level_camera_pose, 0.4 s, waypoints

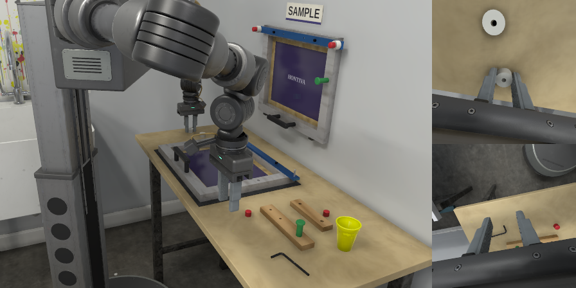R 40 433 745, 0 100 0, -44 0 90, 40. L -96 591 1629, 0 100 0, -91 0 -42, 25. Base. Camera 602, 1 37 93, 100 -3 0
R510608436500600500456500590040 L476648657500600500409500458025 B500500500

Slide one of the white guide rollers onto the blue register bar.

L478644657500600500409500458000
